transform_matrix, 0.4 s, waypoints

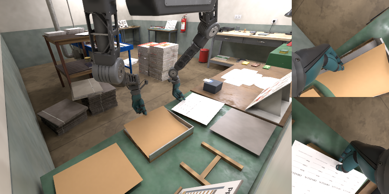R 137 -327 854, -82 -11 -57, 57 -3 -82, 5, tips 15 32 125, 15 61 126, 7 44 74, -10 40 66. L 156 28 894, -83 7 -56, -56 -4 83, 0, tips 15 -40 125, 17 -53 126, 6 -44 67, -10 -42 59. Base. Camera -438 484 1465, 67 -53 -51, -64 -77 -4
right matrix: -0.069 0.572 -0.817 0.137 0.994 -0.030 -0.105 -0.327 -0.085 -0.820 -0.566 0.854; gripper: 0.005; thumb: 0.015 0.032 0.125; index: 0.015 0.061 0.126; middle: 0.007 0.044 0.074; ring: -0.010 0.040 0.066
left matrix: -0.037 -0.562 -0.826 0.156 -0.997 -0.035 0.068 0.028 -0.067 0.826 -0.559 0.894; gripper: 0.000; thumb: 0.015 -0.040 0.125; index: 0.017 -0.053 0.126; middle: 0.006 -0.044 0.067; ring: -0.010 -0.042 0.059
base: 0.000 0.000 0.000

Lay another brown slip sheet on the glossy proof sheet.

right matrix: -0.069 0.571 -0.818 0.137 0.994 -0.030 -0.104 -0.326 -0.084 -0.820 -0.566 0.854; gripper: 0.006
left matrix: -0.042 -0.562 -0.826 0.154 -0.996 -0.036 0.076 0.027 -0.072 0.827 -0.558 0.876; thumb: 0.015 -0.049 0.123; index: 0.018 -0.045 0.123
